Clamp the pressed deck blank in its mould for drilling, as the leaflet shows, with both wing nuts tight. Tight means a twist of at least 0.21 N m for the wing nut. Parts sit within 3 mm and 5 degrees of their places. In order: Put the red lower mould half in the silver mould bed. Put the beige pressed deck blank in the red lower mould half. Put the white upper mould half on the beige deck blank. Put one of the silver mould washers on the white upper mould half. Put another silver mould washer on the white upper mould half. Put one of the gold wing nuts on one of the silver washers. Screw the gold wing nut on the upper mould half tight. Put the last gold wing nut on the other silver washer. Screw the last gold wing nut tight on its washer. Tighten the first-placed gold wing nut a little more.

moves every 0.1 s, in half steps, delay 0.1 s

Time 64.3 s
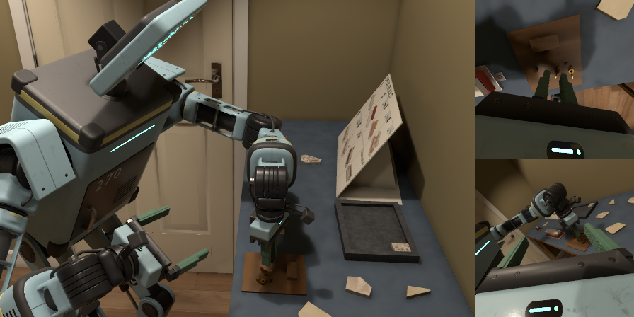C529 R478641439569507572567534433110e375679409 L520688472501600500451501413020e519642549

L491528495
L492536498
L497534498
L498530499
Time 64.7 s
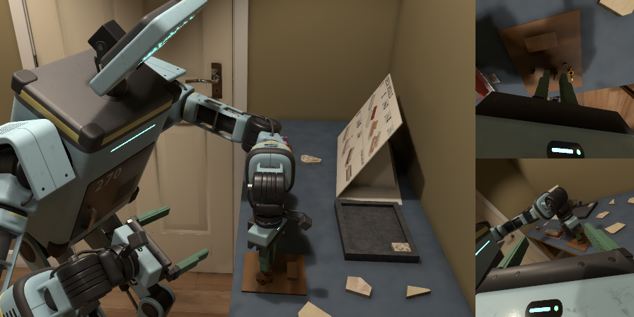C529 R478641439569507572567534433110e375679409 L518693472501600499451500413020e518645549

L498522499
L500510500
hold
hold
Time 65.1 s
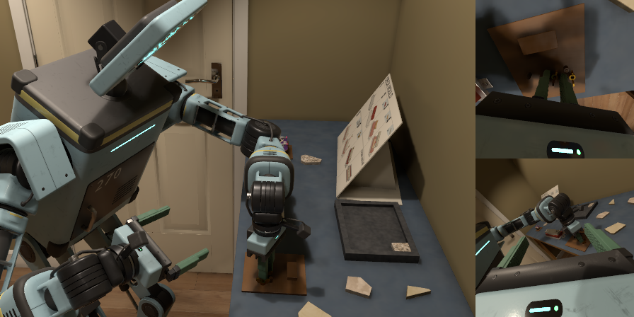C529 R478641439569507572567534433110e375679409 L518697471500600499451500413020e518647549

hold
L500500500499498502490
hold
L500500500500500500500
L500500500500500500497
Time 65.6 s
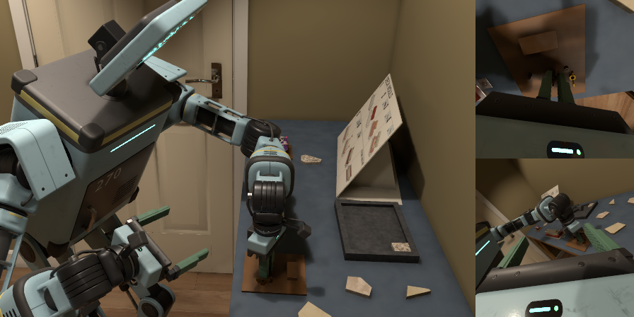C529 R478641439569507572567534433110e375679409 L518697471500600499452499412012e518647549

hold
hold
L500494500
L500484500
L500472500
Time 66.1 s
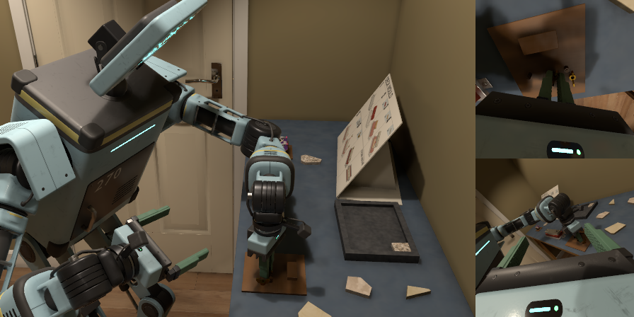C529 R478641439569507572567534433110e375679409 L518697471500600499452499412011e518647549

L500464500
L500464500
L500468500
L500478500
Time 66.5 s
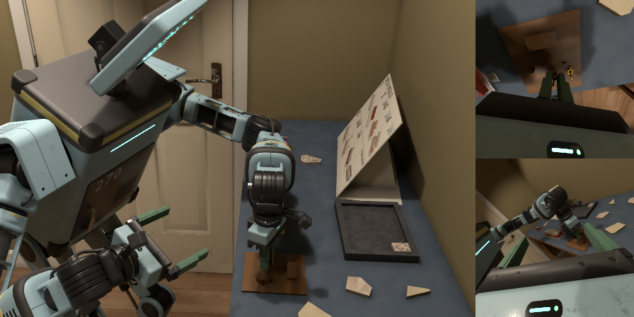C529 R478641439569507572567534433110e375679409 L518691472500600499452499412011e519644549

L500490500
hold
hold
L503488514492498493500
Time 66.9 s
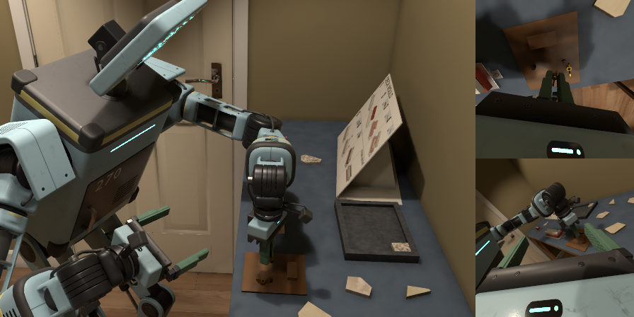C529 R478641439569507572567534433110e375679409 L518687472500600499452499412011e519642549

L508474533482494487500
L514466555472490481500
L516464570467486478500
L520470588468484479500
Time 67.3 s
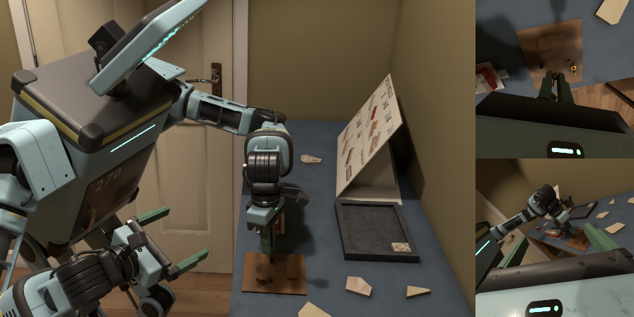C529 R477641439569507572567534433110e375679409 L519684476507599490454494411011e524642561

L521484606476480481500
L520494619487478487500
L520498623496478495500
L520500623503478499500
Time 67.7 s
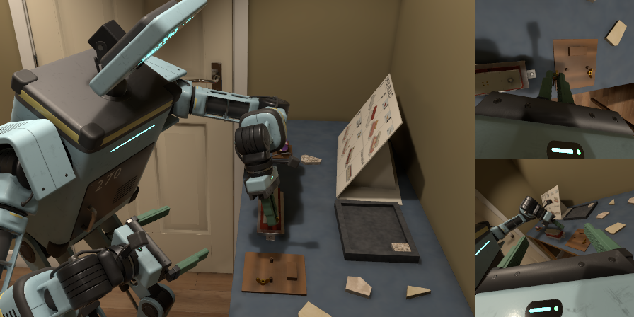C529 R477641439569507572567534433110e375679409 L524678500526592472466481408011e528644589

L520502626506478501500
L515502628513478510500e474480606
L504504630519480523500e471474592
L492506623523482532500
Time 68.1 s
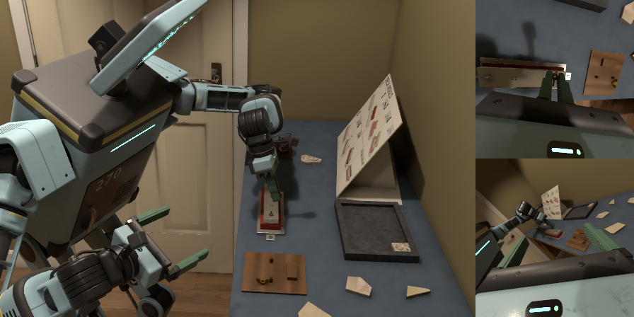C529 R477641439569507572567534433110e375679409 L528679527528594479482484403011e523642614

L481508614524484538500
L480506588521488536500
L482504561514492527500
L489504533509496517500
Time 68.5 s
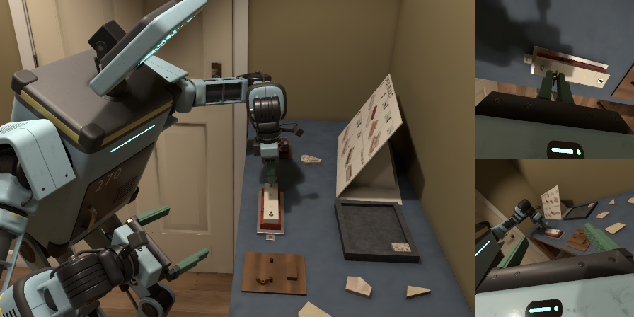C529 R477641439569507572567534433110e375679409 L526680551506600497496497400011e517639629

L497502512505498508500
hold
hold
L506504501
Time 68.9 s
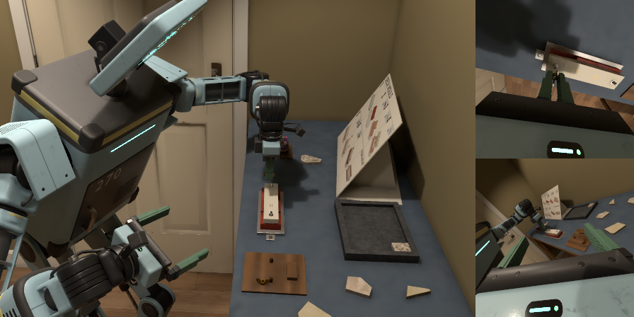C529 R478641439569507572567534433110e375679409 L524680555499600501499501400011e516638631

L514508504
L517510503
L513508501
L504510500
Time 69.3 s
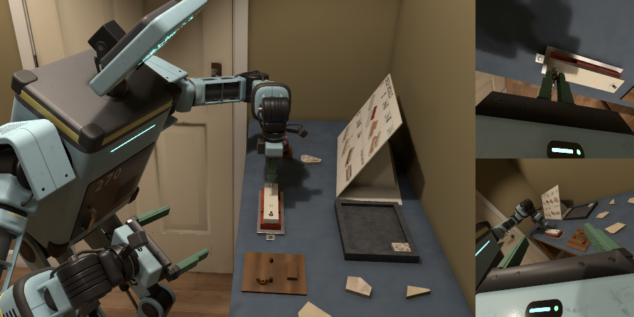C529 R478641439569507572567534433110e375679409 L527682556499600501499501400011e516639631

L498512499
L496510500
L494508499
L497508498
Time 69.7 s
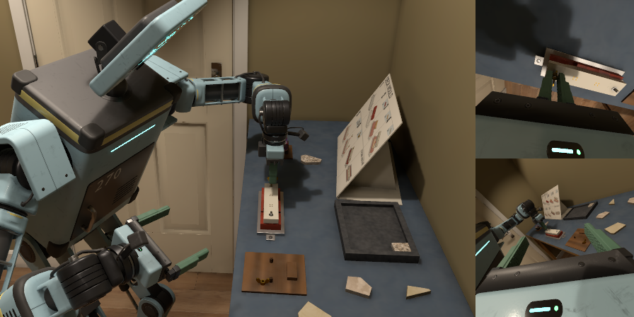C529 R478641439569507572567534433110e375679409 L527684556499600501498501400011e515640631

L500510500
L500508500
L500506500500506500500
L500504500500538500500
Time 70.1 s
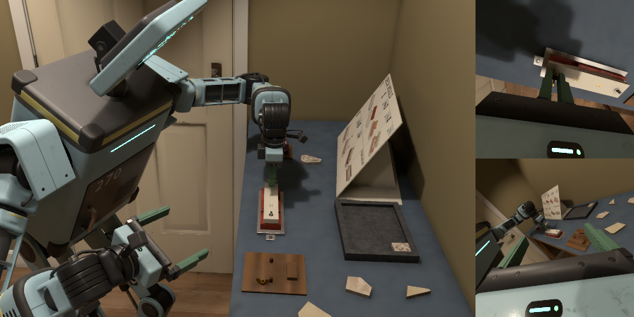C529 R478641439569507572567534433110e375679409 L527686556499600501499501400011e515640631

L500502500499574502500
L501500498499592502500e501496498
L501500498499592502500
L501500498499592502500
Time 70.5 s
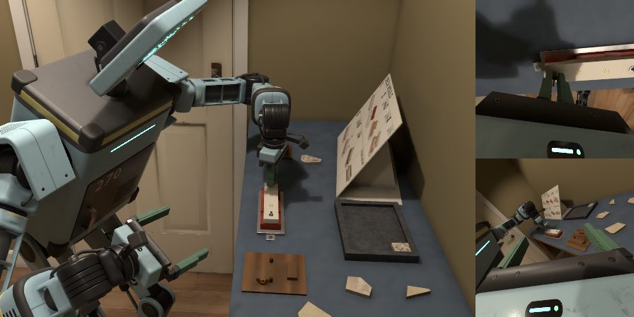C529 R477641439569507572567534433110e375679409 L526686556499600501455500411011e515640631

L500500500499594502500
L500500500499594502500
L500500500497592501500e499494502
L500500500497594501500
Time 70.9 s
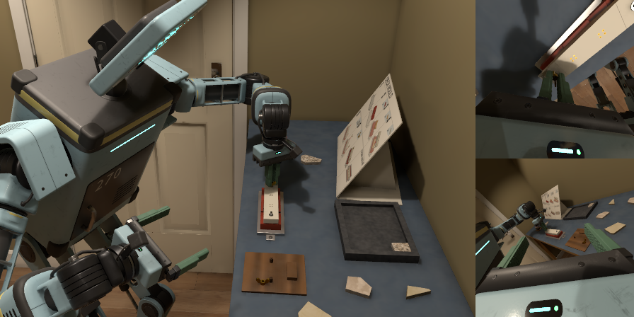C529 R478641439569507572567534433110e375679409 L527686556499600501408500460011e515640631

L500500500499594502500
L500500500499594502500
L500500500499588502500
L500500500499554502500
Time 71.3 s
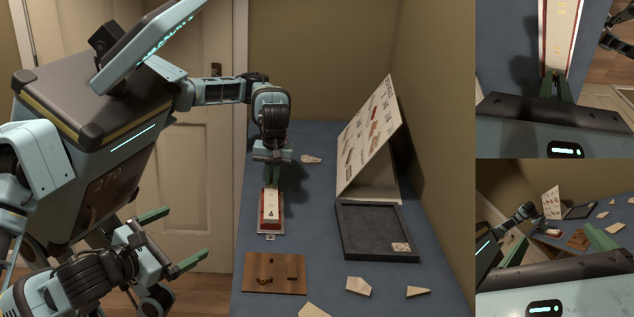C529 R478641439569507572567534433110e375679409 L527686556499600501404499529011e515640631

L500500500500520500500
hold
hold
L500500500500500500519
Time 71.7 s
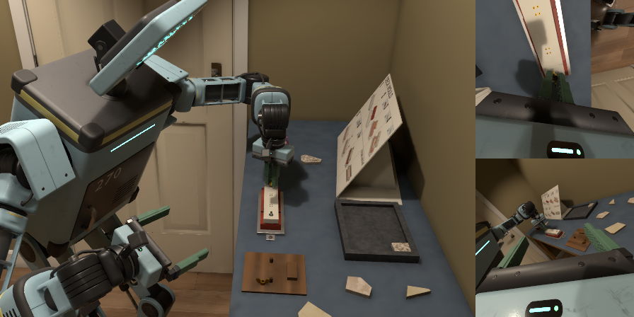C529 R478641439569507572567534433110e375679409 L526686556499600501414499552011e515640631

hold
hold
hold
hold
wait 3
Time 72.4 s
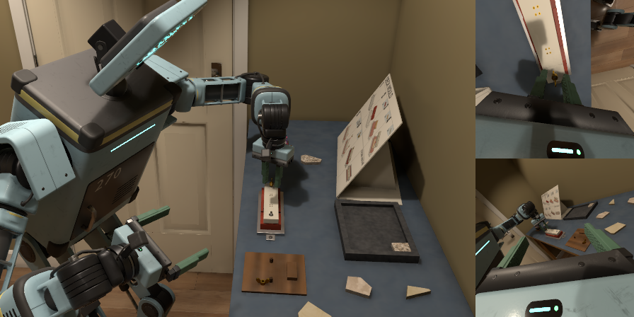C529 R478641439569507572567534433110e375679409 L527686556499600501414499552030e515640631

L503500502
L517498515500496500500
L531496523500494500500
L537498515500494500500e498490503
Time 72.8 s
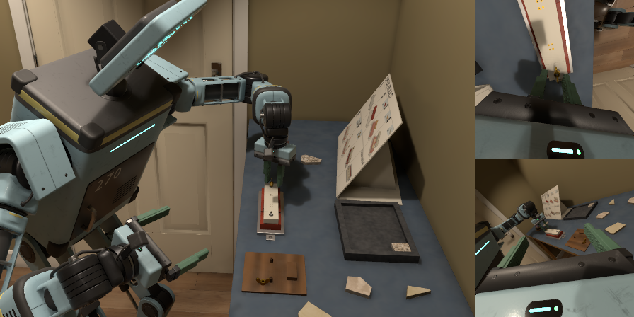C529 R478641439569507572567534433110e375679409 L529686557499600501413499550030e515640632

L538500499500494500500
L530500481500496500500
L518500466500494500500
L502500457501494498500
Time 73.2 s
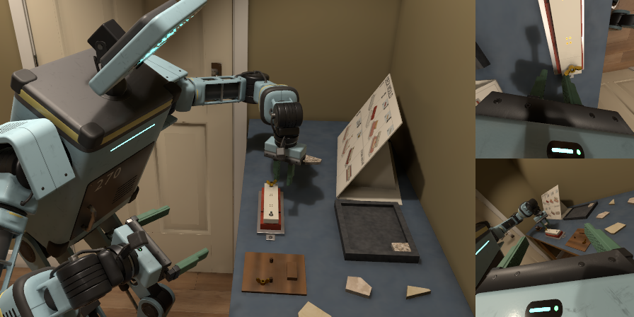C529 R477641439569507572567534433110e375679410 L536686556499600501412498547030e516639631

L485500459501494498500
L471500466498494499500
L463500480500494500500
L462500501500494500500
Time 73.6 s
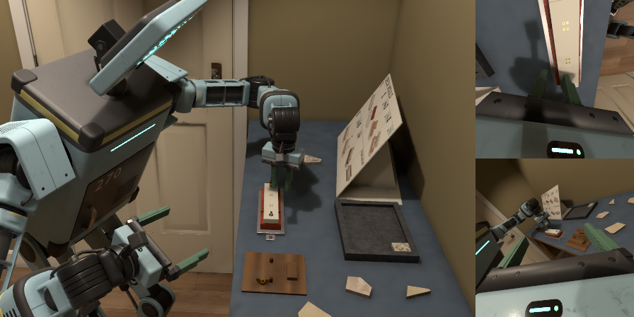C529 R478641439569507572567534433110e375679410 L532686549499600501409499542029e519640624

L468500518499494502500
L480500534499494502500
L494500545500494500500
L513500545500494500500
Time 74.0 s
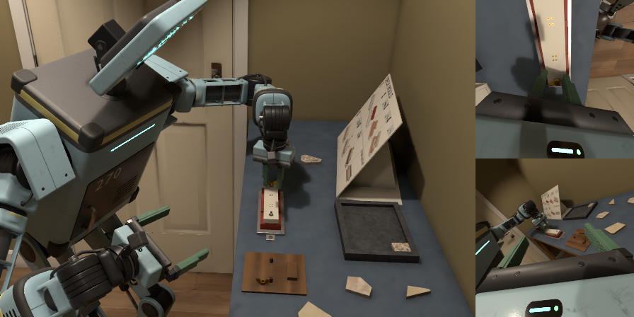C529 R477641439569507572567534433110e375679410 L527686553499600501408499539029e517640628

L528500540502494501500
L535500523502494501500
L537502504
L533502484500496500500
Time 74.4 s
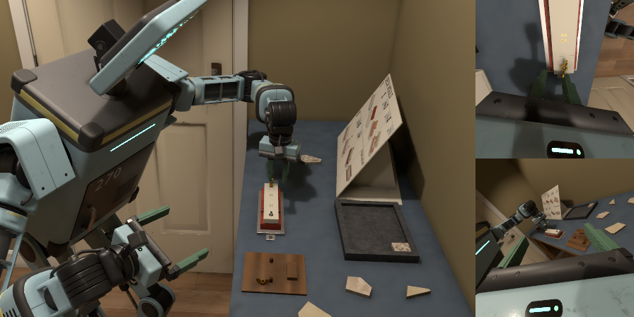C529 R477641439569507572567534433110e375679410 L532686560499600501406498534030e514639634

L523500469500494500500
L508500458501494498500e522500467
L492500455499494497500
L478500463498494499500
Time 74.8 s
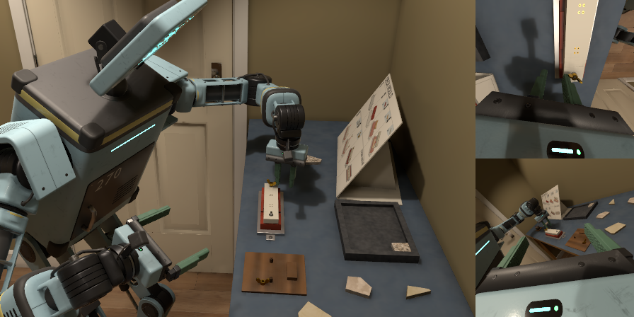C529 R478641439569507572567534433110e375679409 L536686554498600502405498531030e517640628

L466500475500494500500
L464502495500494500500
L467500513500494500500
L474500531499494502500
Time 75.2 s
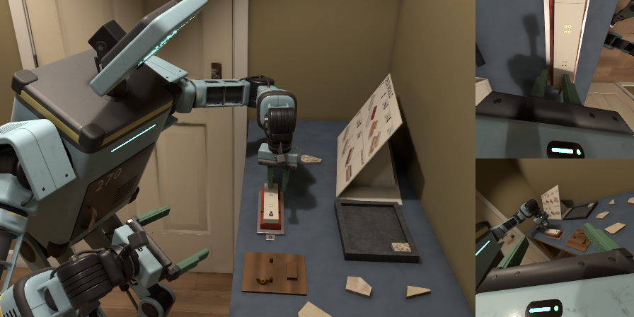C529 R478641439569507572567534433110e375679409 L530686550500600501404499527029e519640624

L486500543499494502500
L506500545500494500500
L521500543500494500500
L532500528502494501500
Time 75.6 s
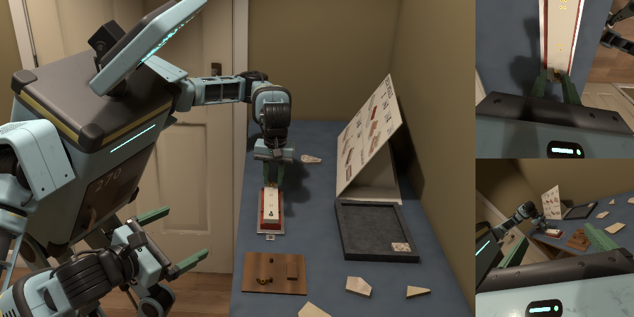C529 R477641439569507572567534433110e375679409 L528686558499600501403499523030e515639632

L536500510502494501500
L534502490500494500500
L528502472501494498500
L514500462501494498500
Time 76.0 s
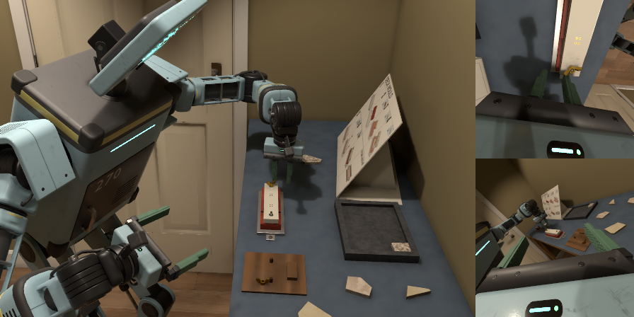C529 R477641439569507572567534433110e375679409 L535686559498600501402498518030e514639633

L498500457
L484500460498494499500
L472500469498494499500
L464500490500494500500
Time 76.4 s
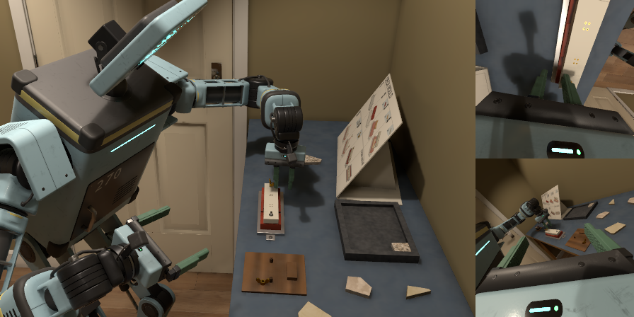C529 R478641439569507572567534433110e375679409 L535686551499600501401499515030e518641626

L464500509500494500500
L470500527500494500500
L481500540499494502500
L498500546499494502500
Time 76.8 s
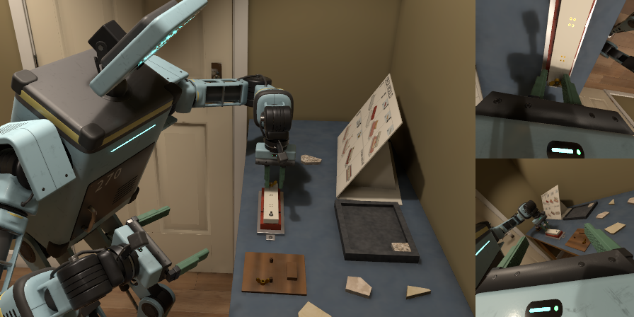C529 R478641439569507572567534433110e375679409 L528686553500600501400500510030e517641628

L515500546502494501500
L527500532502494501500e488486521
L534500513500494500500
L536500494500494500500
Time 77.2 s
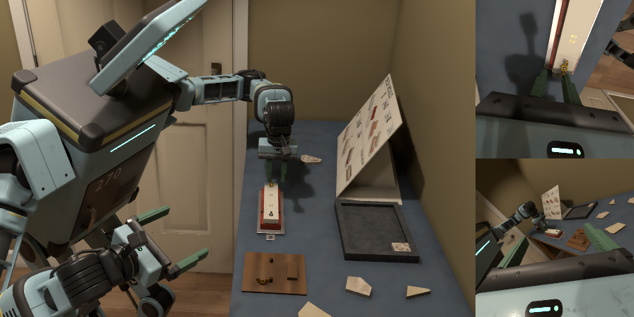C529 R477641439569507572567534433110e375679409 L530686561499600501400499506030e513639635

L532502477500494500500
L520502463501494498500
L505502456501494498500
L490500459
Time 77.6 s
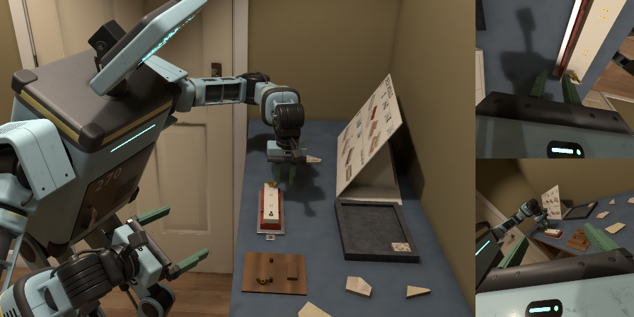C529 R478641439569507572567534433110e375679409 L536686556499600502400499501030e516639630

L475500469500494500500
L464500486498494499500
L463500504498494499500
L466500522500494500500
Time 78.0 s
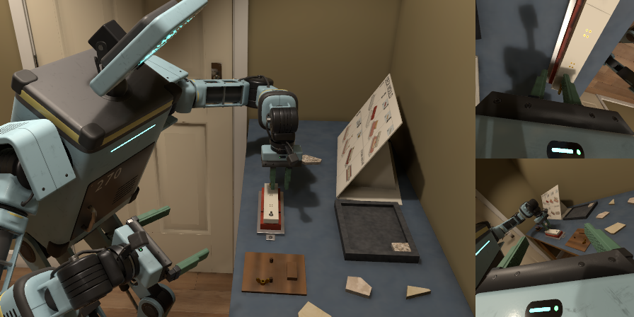C529 R478641439569507572567534433110e375679409 L531686551500600501400500497029e518641626

L476500537501494503500
L492500544499494502500
L506500548500494500500
L522500537502494501500
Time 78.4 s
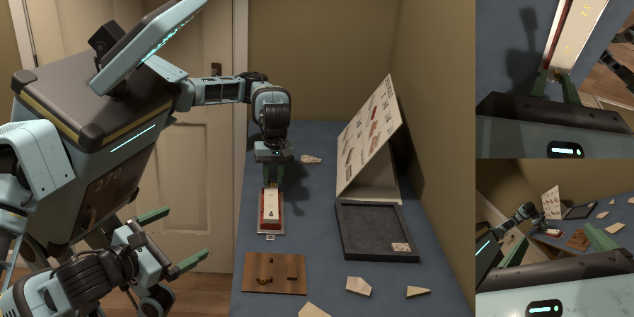C529 R477641439569507572567534433110e375679409 L528686558499600500400499492030e514640632

L533500519502496501500
L535500500500494500500
L534500483500494500500
L525502466500494500500
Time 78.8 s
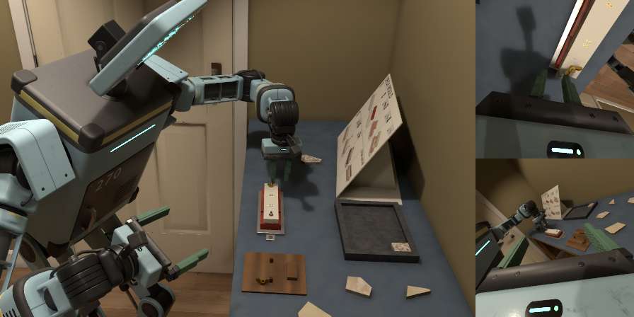C529 R477641439569507572567534433110e375679409 L534686561499600501401499488030e513639635

L512502456501494498500
L495502457501494498500e520502466
L481500465500494500500
L469500482498494499500
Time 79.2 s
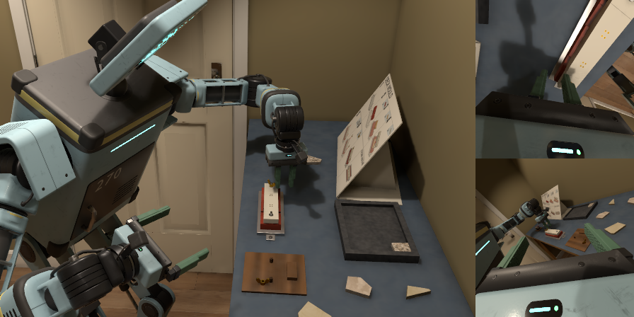C529 R478641439569507572567534433110e375679409 L535687553499600502401499484030e517641627

L462502498500494500500
L462502517500494500500
L469502528
L481502524499498502500
